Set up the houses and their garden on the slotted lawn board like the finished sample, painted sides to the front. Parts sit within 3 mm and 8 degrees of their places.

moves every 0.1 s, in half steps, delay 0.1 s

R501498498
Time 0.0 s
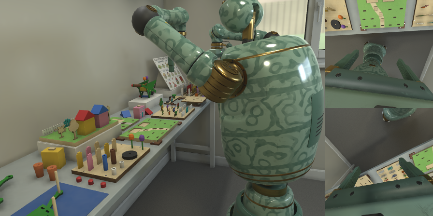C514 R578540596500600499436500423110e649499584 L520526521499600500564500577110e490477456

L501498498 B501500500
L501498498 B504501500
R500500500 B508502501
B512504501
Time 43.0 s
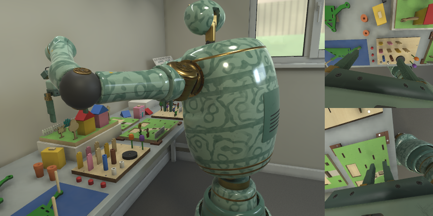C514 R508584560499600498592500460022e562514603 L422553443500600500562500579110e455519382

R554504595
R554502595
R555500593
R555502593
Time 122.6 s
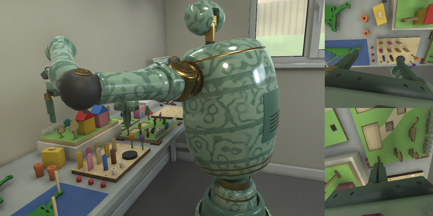C514 R457591522498600498592501460002e517524563 L422553443499600500562500579110e455520383

R506506499
R504506498
R502506497
R504506495
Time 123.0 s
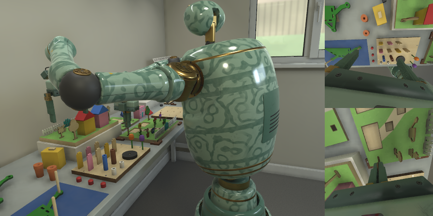C514 R457591521498600499592501460002e516524563 L422553443499600500562500579110e455520383

R501506496
hold
R499506494
R496506495
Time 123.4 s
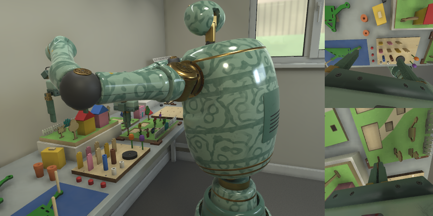C514 R457591521499600499592500460002e516524562 L422553443499600500562500579110e455520383

hold
R495506496
R496504499
R494504501
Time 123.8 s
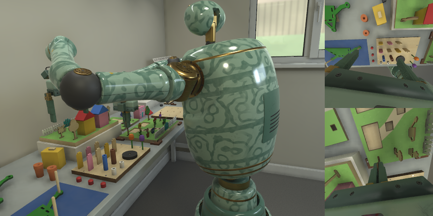C514 R456591521500600499592499460002e516524561 L422553443499600500562500579110e455520383

hold
R496506502
R496506505
R497504508
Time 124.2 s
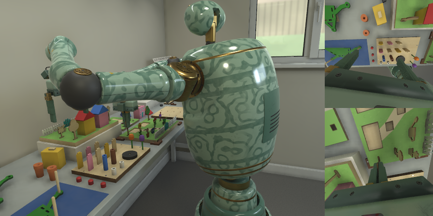C514 R456591521501600499592499460002e516524561 L422553443499600500562500579110e455520383

hold
R498506509
R500506510
R502506511
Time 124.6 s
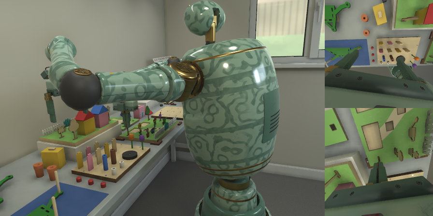C514 R456591521501600497592498460002e516525562 L422553443499600500562500579110e455520382

R503506512
hold
R504504511
R507506510
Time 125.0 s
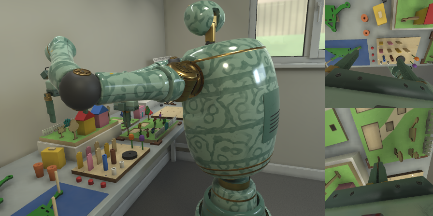C514 R457591522499600496592499460002e517525563 L422553443499600500562500579110e455520382

R507506508
R504506505
R502506501
R500506500
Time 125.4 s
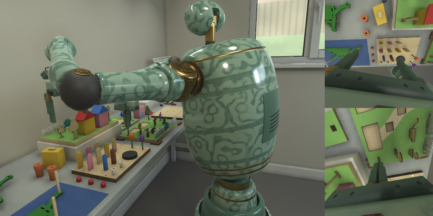C514 R457591522499600497592500460002e517524564 L422553443499600500562500579110e455520383

R500506500
R501506498
R500506497
hold
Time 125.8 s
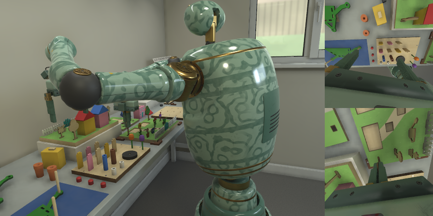C514 R457591522500600499592500460002e516524562 L422553443499600500562500579110e455520383

R501504498
R502504497
R504506495
hold
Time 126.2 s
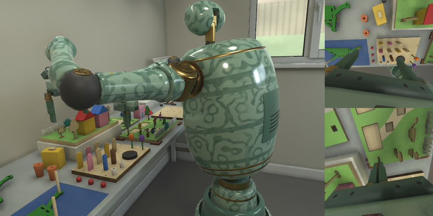C514 R457591522500600499592500460002e516524562 L422553443499600500562500579110e455520383

R503506492
hold
R503504490
R503506490
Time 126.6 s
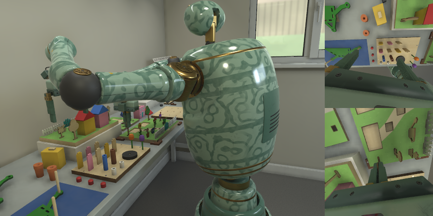C514 R457591521499600500592501460002e516524562 L422553443499600500562500579110e455520383

R501506488
R500504490
R498504489
R497506488
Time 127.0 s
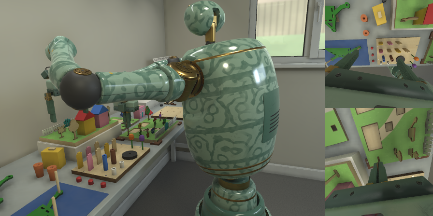C514 R457591521500600501592501460002e516524561 L422553443499600500562500579110e455520383

hold
R495504486
hold
R497506490
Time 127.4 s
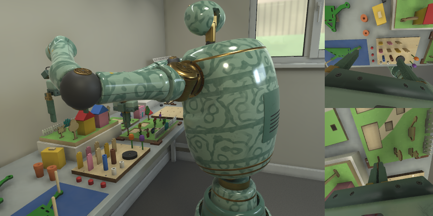C514 R457591521500600501592500460002e515524560 L422553443499600500562500579110e455520383

R501506496
R501504498
R503504500
R503506500
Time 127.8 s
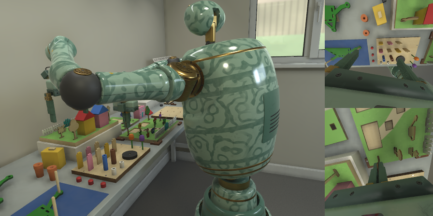C514 R456591521500600500592500460002e516524561 L422553443499600500562500579110e455520383

R503506500
hold
R500504500
R498506499
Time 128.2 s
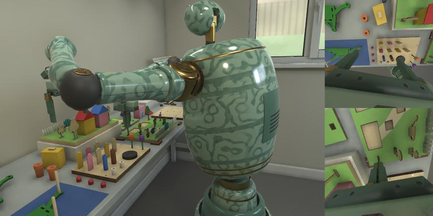C514 R457591521499600499592500460002e516524562 L422553443499600500562500579110e455520383

hold
R497504500
R494504501
R493506502
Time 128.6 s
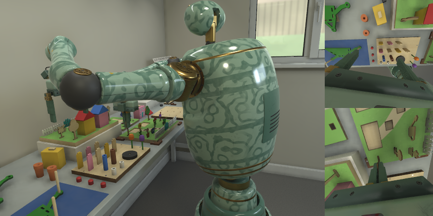C514 R456591521500600498592499460002e516524561 L422553443499600500562500579110e455520383

hold
R495504504
R495504506
R492504507
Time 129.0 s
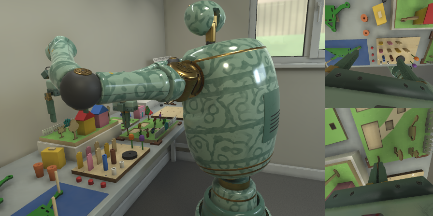C514 R456591521501600498592499460002e516525560 L422553443499600500562500579110e455520383

R494506508
R494504511
R493504512
R494504515
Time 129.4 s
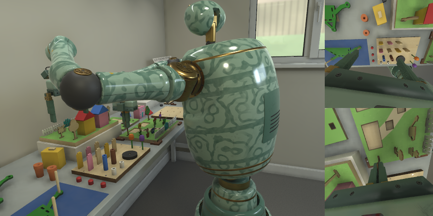C514 R456591521501600497592498460002e516525561 L422553443499600500562500579110e455520383

R495506514
R497506510
R500506507
R501506506
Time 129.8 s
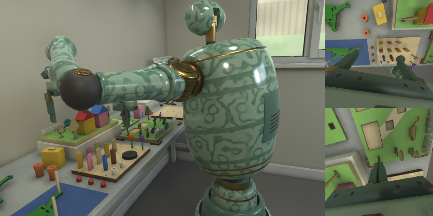C514 R456591521501600496592498460002e516525561 L422553443499600500562500579110e455520383

R503506502506502502500
R502506501
R503506500
hold
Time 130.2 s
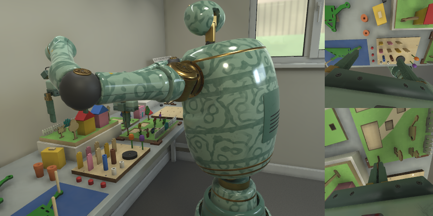C514 R456591521499600498591500460002e516525562 L422553443499600500562500579110e455520383

R501504498
R503506500
R503506502
hold
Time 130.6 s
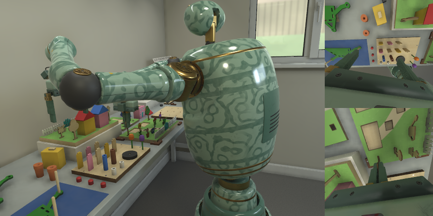C514 R456591521499600499591500459002e516524562 L422553443499600500562500579110e455520383

R504504505
R506504505
R506506505
R506506505
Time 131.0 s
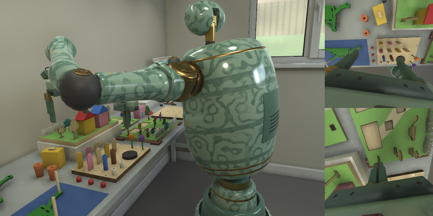C514 R457591521499600498591500459002e516524563 L422553443499600500562500579110e455520383

R508506506
R510506507
R511506506
hold
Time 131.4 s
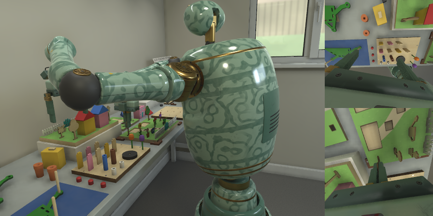C514 R457591521498600497591501460002e517524564 L422553443499600500562500579110e455520383

hold
R506506502502500494500
R504506501
R500506500502498494500
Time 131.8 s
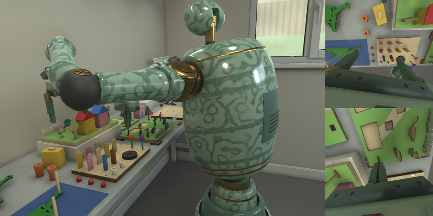C514 R457591521498600498592501460002e517524564 L422553443500600500562500579110e455520383

R498506499
R498506499501498498500
R500506497
hold
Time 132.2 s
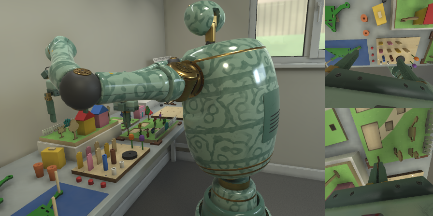C514 R457591521500600498592499461002e516525562 L422553443499600500562500579110e455520383

hold
R501504498
R502504497
R504504495
hold
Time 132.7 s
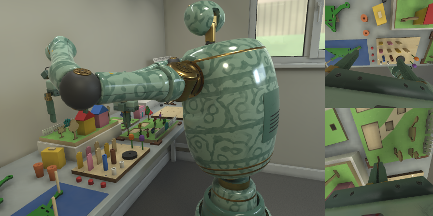C514 R457591521499600499592500461002e516525562 L422553443499600500562500579110e455520383

R506506495
R506506492
R506504492500498497500
R507504490
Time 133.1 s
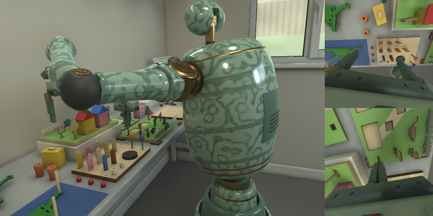C514 R457591521498600499592501461002e516524562 L422553443499600500562500579110e455520383

R507506490
R508506489
R508506486
R509506484
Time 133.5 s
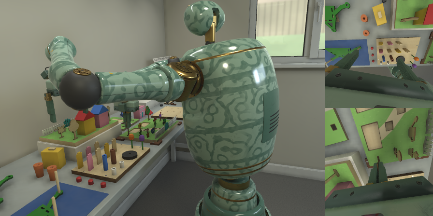C514 R457591521498600500592502461002e516524562 L422553443499600500562500579110e455520383

R508506483
R505506486
R504506488494500495500
R503504492494502498500
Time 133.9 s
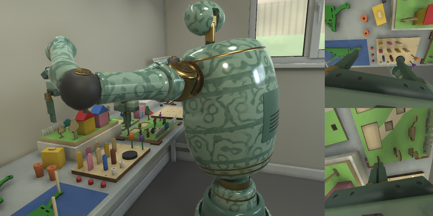C514 R457591521498600501592502461002e516524561 L422553443499600500562500579110e455520383

R504506495
R501506498
R501506498
R500504500497498498500
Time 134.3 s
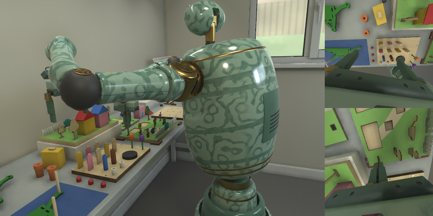C514 R457591521499600500592501460002e516524562 L422553443499600500562500579110e455520383

hold
R500506500
R501506498
R501504496
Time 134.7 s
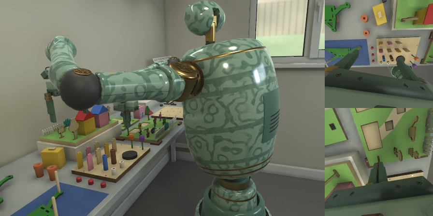C514 R457591521500600498592500461002e516525562 L422553443499600500562500579110e455520383

R500504493
R499506494500498500500
R498506493
R497504490
